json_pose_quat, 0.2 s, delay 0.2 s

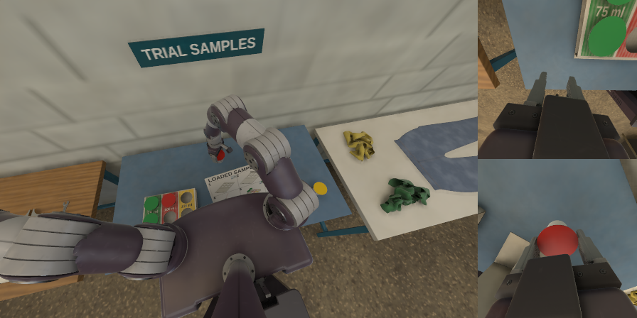R 475 -41 129, 0 -1 -100, 78 -63 1, 74. L 185 488 125, 0 0 -100, -26 -97 0, 42. Base. Camera 5 -17 926, 45 -14 -88, -30 -95 0
{"right": {"position": [0.475, -0.041, 0.129], "rotation": [0.005, 0.901, 0.433, 0.000], "gripper": 0.074}, "left": {"position": [0.185, 0.488, 0.125], "rotation": [0.002, 0.991, -0.131, -0.001], "gripper": 0.042}, "base": [0.000, 0.000, 0.000]}

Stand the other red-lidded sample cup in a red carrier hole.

{"right": {"position": [0.471, 0.060, 0.129], "rotation": [0.001, 0.912, 0.409, 0.004], "gripper": 0.069}, "left": {"rotation": [0.002, 0.991, -0.131, 0.000]}}
